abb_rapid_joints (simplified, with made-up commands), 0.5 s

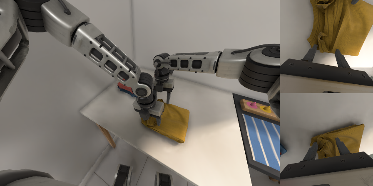R joints 95 6 -112 66 -72 86 -106, 475 -47 51, -19 -15 -97, -29 -94 20, 59. L joints 118 10 -132 115 105 -35 70, 344 -3 50, 1 -22 -98, -33 -92 20, 60. Torso joints 302. Base. Camera 121 14 439, 70 12 -70, 17 -99 0
T_ROB_R: MoveAbsJ [94.7,6.4,-111.5,66.1,-72.1,86.3,-106.0], v10, fine, tool0;
T_ROB_R: g_MoveTo 59.3;
T_ROB_L: MoveAbsJ [118.5,9.5,-131.9,115.1,105.3,-34.8,70.0], v10, fine, tool0;
T_ROB_L: g_MoveTo 59.7;
Set_torso [302.4];
Set_base [0.0,0.0,0.0];

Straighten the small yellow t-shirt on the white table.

T_ROB_R: MoveAbsJ [94.9,11.9,-109.7,72.5,-72.9,80.3,-104.7], v60, fine, tool0;
T_ROB_L: MoveAbsJ [120.3,4.4,-131.3,113.8,105.4,-39.7,74.1], v50, fine, tool0;
